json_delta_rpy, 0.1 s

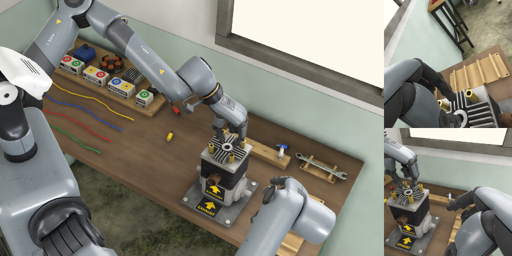R 514 -276 280, -27 49 -83, 88 48 0, 71, tips 16 -13 122, 29 105 124, 6 44 75, -13 40 66. L 563 -38 239, 0 0 -100, -73 68 0, 11, tips 17 -27 124, 25 -65 125, 6 -44 75, -13 -40 66. Base. Camera 13 -780 1219, 35 60 -72, 87 -48 2

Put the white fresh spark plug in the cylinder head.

{"left": {"position": {"x": 1.8, "y": 9.7, "z": 0.3}, "rotation": {"roll": -0.1, "pitch": 0.0, "yaw": 8.1}}}
